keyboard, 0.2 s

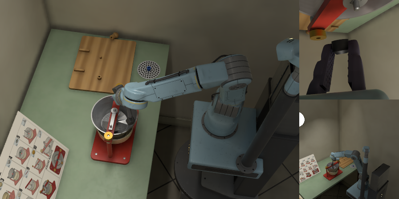R -76 1236 815, -42 78 47, -77 -3 -64, 20. Base. Camera 1473, 4 84 55, 100 -4 0

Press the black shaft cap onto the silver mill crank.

> a2 s27 i4 q10 j3 x20
